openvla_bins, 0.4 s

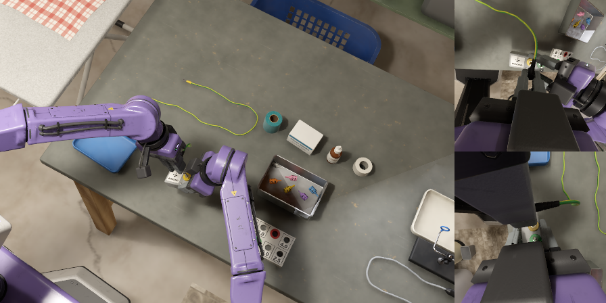R -94 70 1395, -48 18 86, 38 -84 39, 39. L -121 34 1345, 29 50 82, 88 20 -43, 13. Camera 2257, 9 -38 -92

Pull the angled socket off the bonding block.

136 140 146 138 107 137 1 85 109 140 130 126 128 0
